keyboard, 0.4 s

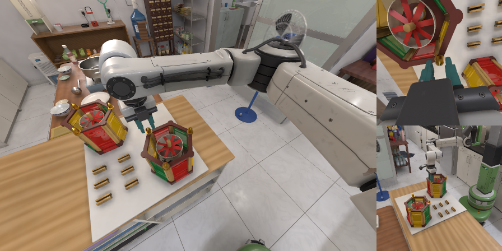R -148 354 278, 0 100 0, -86 0 -50, 27. Base. Camera 1403, 0 78 62, 100 0 0

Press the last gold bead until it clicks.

> d1 r8
